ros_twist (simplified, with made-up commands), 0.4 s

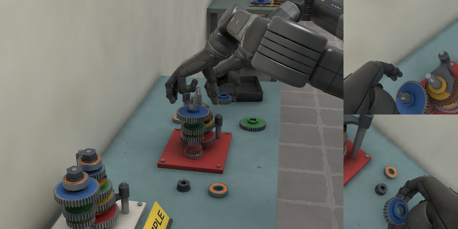R 481 -200 892, 0 0 -100, 100 0 0, 45, tips 15 15 125, 24 76 125, 6 75 126, -10 42 56, -22 42 51. L 521 71 997, 0 0 -100, -100 0 0, 90, tips 15 6 124, 24 -99 125, 7 -100 126, -10 -40 66, -22 -39 60. Base. Camera 326 1105 1435, 22 -88 -42, -97 -23 -2

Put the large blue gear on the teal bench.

right_twist: {linear: {x: -0.003, y: -0.002, z: -0.120}, angular: {x: 0.00, y: 0.00, z: 0.00}}
right_gripper: {position: 0.031}
right_thumb: {thumb_x: 0.000, thumb_y: 0.000, thumb_z: 0.000}
right_index: {index_x: 0.000, index_y: 0.000, index_z: 0.000}
right_middle: {middle_x: 0.000, middle_y: 0.000, middle_z: 0.000}
right_ring: {ring_x: 0.000, ring_y: 0.000, ring_z: 0.000}
right_little: {little_x: 0.000, little_y: 0.000, little_z: 0.000}
left_twist: {linear: {x: -0.001, y: 0.001, z: -0.058}, angular: {x: 0.00, y: 0.00, z: 0.00}}
left_gripper: {position: 0.090}
left_thumb: {thumb_x: 0.000, thumb_y: 0.000, thumb_z: 0.000}
left_index: {index_x: 0.000, index_y: 0.000, index_z: 0.000}
left_middle: {middle_x: 0.000, middle_y: 0.000, middle_z: 0.000}
left_ring: {ring_x: 0.000, ring_y: 0.000, ring_z: 0.000}
left_little: {little_x: 0.000, little_y: 0.000, little_z: 0.000}
cmd_vel: {linear: {x: 0.000, y: 0.000}, angular: {z: 0.000}}
